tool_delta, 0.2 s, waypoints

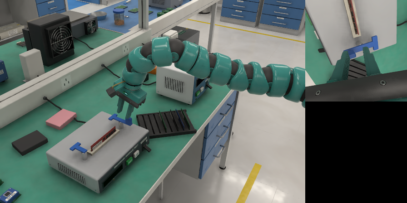R -97 623 882, -23 96 15, -81 -28 51, 28. Camera 797, 0 55 84, 100 -1 0

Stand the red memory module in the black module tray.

R527503511500500502500
